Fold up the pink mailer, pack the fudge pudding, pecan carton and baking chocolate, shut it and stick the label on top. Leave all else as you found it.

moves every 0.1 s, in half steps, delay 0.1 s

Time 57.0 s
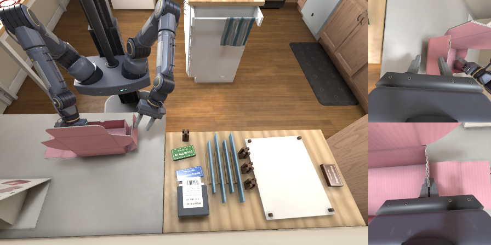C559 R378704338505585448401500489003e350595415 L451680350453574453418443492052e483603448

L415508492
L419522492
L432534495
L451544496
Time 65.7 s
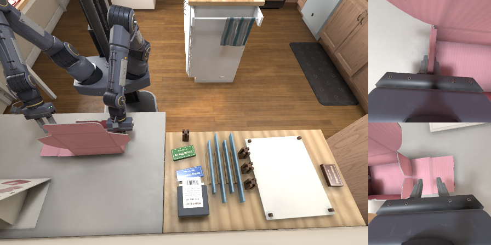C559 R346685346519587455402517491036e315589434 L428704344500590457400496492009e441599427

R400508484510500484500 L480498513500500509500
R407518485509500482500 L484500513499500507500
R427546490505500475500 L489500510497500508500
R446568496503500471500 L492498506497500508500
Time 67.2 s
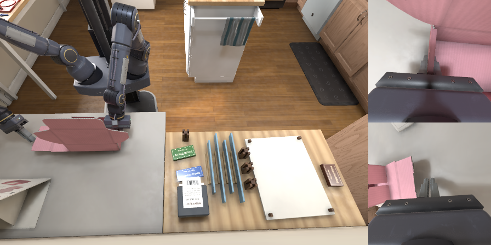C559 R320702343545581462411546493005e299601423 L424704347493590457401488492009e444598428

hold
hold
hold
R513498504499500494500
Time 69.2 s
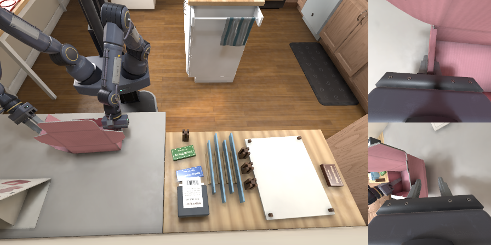C559 R348682346554575462417556494050e306593432 L424704347503591458400500491009e435598428

R590498510
R576512508
R562524506
R544530507
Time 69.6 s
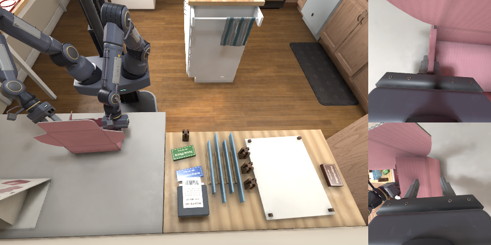C559 R366683347554575462417556494055e309593429 L424704347503591458400499491009e435598428

R534530505
R522528504
R516528505499500503500
R512522505499500516500
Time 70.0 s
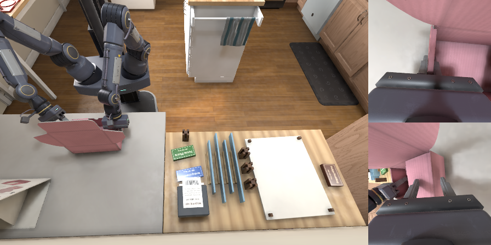C559 R372689348554575462417556494056e311595424 L424704347503591458400500492009e435598428

R511516503498498530497
R507510501496498540500 L501498502498500501500
R504512498495500543490e591480507
R500514496496502545500e598486506
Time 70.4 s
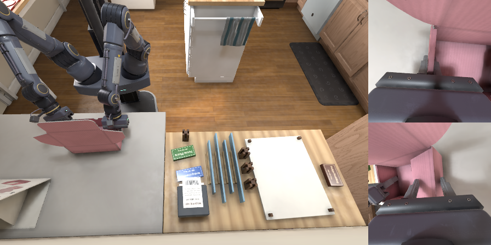C559 R374693348532586460405531492056e328591423 L424704347503591458400500491009e435598428

R495516496497502542500
R498518492495500539494
R495524489496500531490
R495528487497500520496
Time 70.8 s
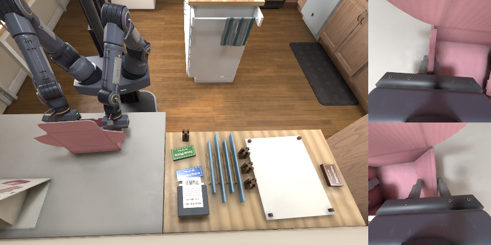C559 R373696346508591458400505493037e343590424 L425705347504591459400500491009e435598428

R495528487498500510495
R494526488500500504497
R495520489
R494510492499500498495
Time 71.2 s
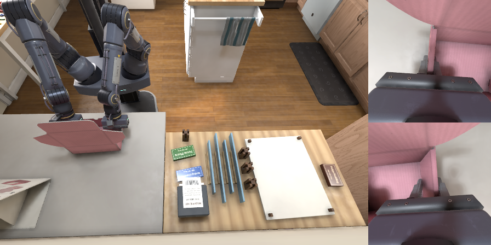C559 R372701344501591458400498492035e352592421 L424704347503591458400500491009e435598428

R493500495499500498468
R485496497
R483494498
R484496499
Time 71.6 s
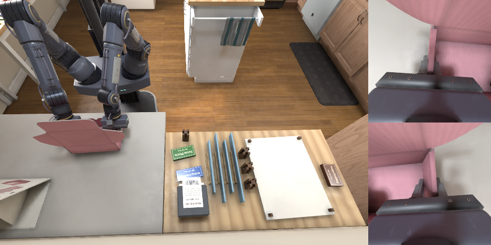C559 R371701343503591458400500492026e351593420 L424704347503591458400499491009e435598428

R493498499
hold
hold
hold
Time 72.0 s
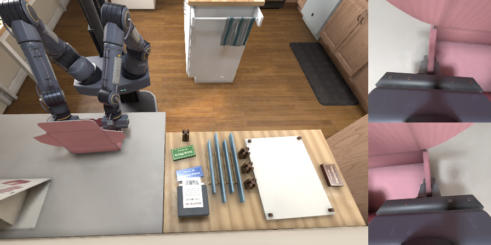C559 R369701342503590458400499492009e349593420 L424704347503591458400499491009e435598428

R498498501
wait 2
R498506501501502502508
R498514501
R498520501
R498528501
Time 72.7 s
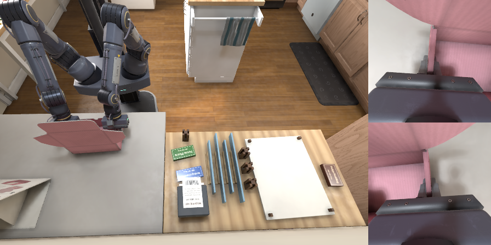C559 R370702342503591458400500491009e349593419 L424704347503591459400500491009e435598428

R498536501
R497536504499504503508
R497538504
R496542502
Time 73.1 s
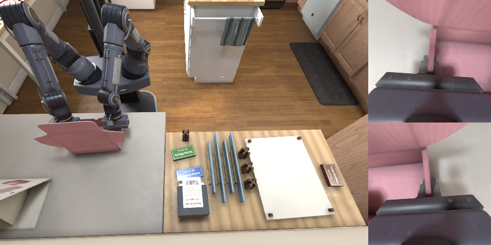C559 R370704342503591458400499491010e350594417 L424705347504592460400500491009e435598427

R496542502
hold
hold
R496528497494502501515 L498494496494502501516
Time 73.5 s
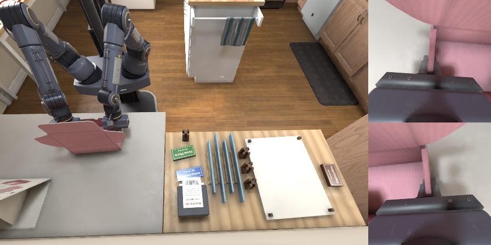C559 R370705343503592460400500491010e350595416 L424705347504592460400500490009e435598427

R498516496 L499492498
R499504494492500502500
R501494493 L500490500
R502494495
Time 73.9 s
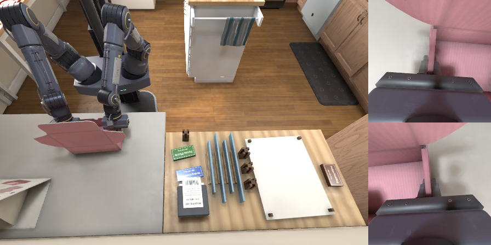C559 R370705342503592460400499491020e350594417 L424704347504591459400500491016e435598428

R503494501 L500494504
R499480512 L499478512
R498458521 L498456521
R497432533 L496428536
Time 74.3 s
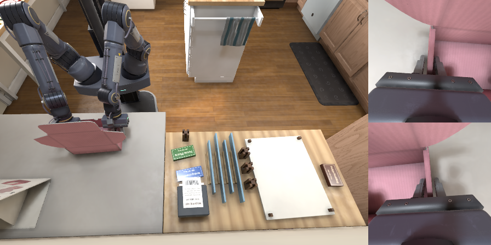C559 R370703342502591458400499491025e350593419 L424702348503591458400499491025e436597430

R496416540 L498410544
R497416542 L509404543500498500500
R500426538502504499500 L523406540
R505450531512526496500 L545418531503496501500
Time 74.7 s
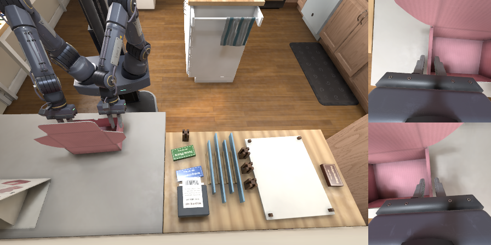C559 R369684351503591458400499492025e339586435 L425681357503590457400499491025e444588449

R508470525520548492540 L566428523503494501500
R512486523524558490540 L582438519503492501500
R512494523524558490540 L589452520503492501500
R514494522524558490540 L596470520502492499500
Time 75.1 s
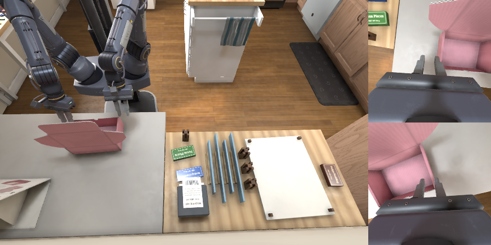C559 R371679356497595469402504521025e342586436 L438668361504591459401498487025e451586457

R515494521526560489540 L606486522502492499540
R515494520524558490530 L606496522503492501540
R515496520522556491500 L606498522503492501540
R512496519519544493500 L607498524502492499540
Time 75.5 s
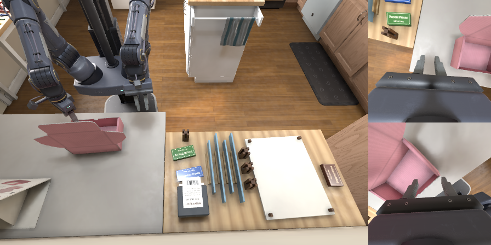C559 R374677360495599489422503562065e349587433 L460664365506592461402498481025e458587463

R507496514514532493500 L607500524502492499539
R504498507507518496500 L606500522502492499500
L608498523502492499500
L608498523502492499500
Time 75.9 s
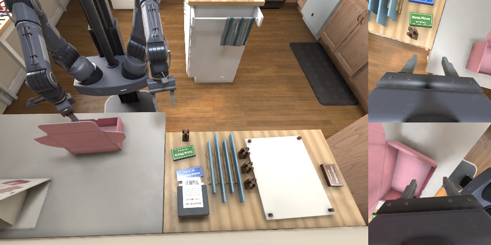C559 R376677363499600501440499580069e351589430 L484664370508592463403498475065e462588465

L608498523503492501500
L608500523503492501500
L607502524502492499500
R499498503 L604510523502492499500
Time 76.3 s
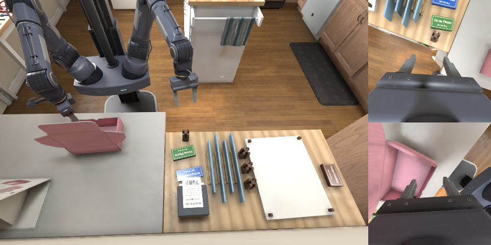C559 R377677363499600501440499580069e352589430 L511664375510593465405498469072e467590460

L598520519502492499500
L596538520502492499500
L586548519500494500500
L565540516500494500500
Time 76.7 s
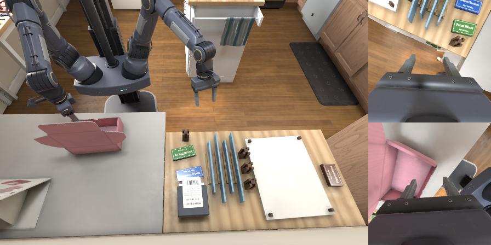C559 R377677363499600501440499580069e352589431 L532670379511594467407499464072e474596451

L544528511
L522514504
L511508503500498500500
hold
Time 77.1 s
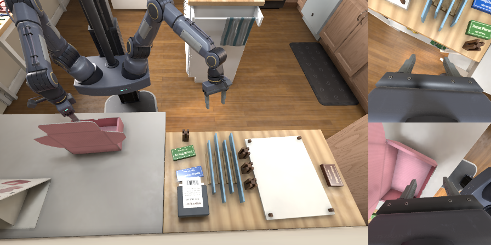C559 R377677363499600501440499580069e352589431 L541676380512594467407498462072e477598448

hold
hold
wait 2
R494500501 L494496501
hold
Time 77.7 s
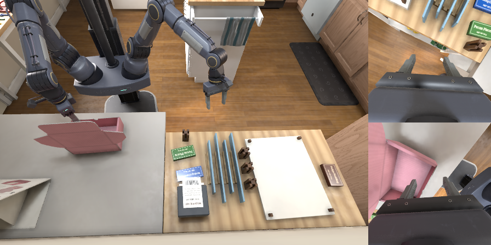C559 R377677363499600501440499580069e352589431 L541677380512594468408498461072e477599448

hold
hold
hold
B500504499
B500511496
